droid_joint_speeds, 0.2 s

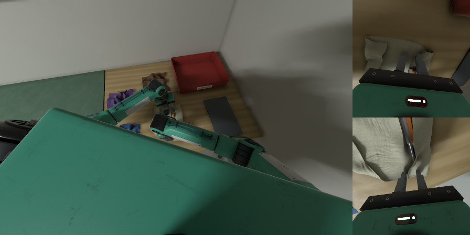R joints 37 -5 -89 83 28 -103 62, 370 120 25, 14 -25 -96, 39 -87 28, 25. L joints 19 30 -36 92 43 -77 55, 552 207 24, 13 -24 -96, 40 -88 27, 26. Torso joints 788. Base. Head 18 62. Camera 116 22 779, 44 14 -88, 31 -95 0

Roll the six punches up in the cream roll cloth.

[0.00, -0.06, 0.01, 0.01, 0.01, -0.07, 0.02, 0.77, -0.01, 0.06, 0.02, 0.09, 0.03, -0.10, 0.03, 0.77, 0.000, 0.000, 0.000, 0.00, 0.00, 0.00]
